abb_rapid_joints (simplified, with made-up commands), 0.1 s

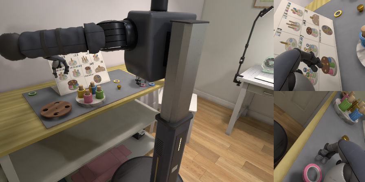R joints 46 68 -78 111 100 -49 -68, 361 -221 36, 0 0 -100, -9 100 0, 51, tips 15 14 125, 23 80 125, 6 80 125, -10 40 66, -21 39 59. L joints 75 66 -86 92 111 -54 -49, 532 299 163, 0 0 -100, -43 91 0, 58, tips 15 -10 124, 24 -83 125, 7 -83 125, -10 -40 66, -21 -39 59. Torso joints 765. Base. Camera -491 569 550, 67 -59 -45, -64 -77 4
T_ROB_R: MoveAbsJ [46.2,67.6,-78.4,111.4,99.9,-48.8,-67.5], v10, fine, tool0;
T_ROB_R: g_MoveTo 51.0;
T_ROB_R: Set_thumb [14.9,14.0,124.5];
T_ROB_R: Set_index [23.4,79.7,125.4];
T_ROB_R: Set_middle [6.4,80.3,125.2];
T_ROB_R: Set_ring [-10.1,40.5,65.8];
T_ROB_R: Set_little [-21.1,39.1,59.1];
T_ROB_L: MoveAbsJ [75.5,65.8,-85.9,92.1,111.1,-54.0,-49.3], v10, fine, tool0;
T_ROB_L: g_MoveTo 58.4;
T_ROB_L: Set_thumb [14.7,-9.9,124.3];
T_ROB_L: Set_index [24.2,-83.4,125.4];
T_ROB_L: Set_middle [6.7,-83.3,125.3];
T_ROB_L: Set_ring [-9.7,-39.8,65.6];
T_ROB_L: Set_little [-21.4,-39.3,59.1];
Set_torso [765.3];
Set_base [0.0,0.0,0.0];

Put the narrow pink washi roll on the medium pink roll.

T_ROB_R: MoveAbsJ [45.1,66.8,-78.7,109.9,99.9,-47.8,-68.9], v80, fine, tool0;
T_ROB_R: g_MoveTo 44.6;
T_ROB_R: Set_thumb [14.9,19.0,124.5];
T_ROB_R: Set_index [23.4,75.7,125.3];
T_ROB_R: Set_middle [6.4,76.3,125.2];
T_ROB_R: Set_ring [-10.1,40.5,63.8];
T_ROB_R: Set_little [-21.1,39.1,58.1];
T_ROB_L: g_MoveTo 58.7;
T_ROB_L: Set_thumb [14.7,-9.8,124.3];
T_ROB_L: Set_index [24.2,-83.5,125.4];
T_ROB_L: Set_middle [6.6,-83.4,125.3];
T_ROB_L: Set_ring [-9.7,-39.7,65.6];
T_ROB_L: Set_little [-21.6,-39.4,58.7];
Set_base [-0.1,0.0,0.0];
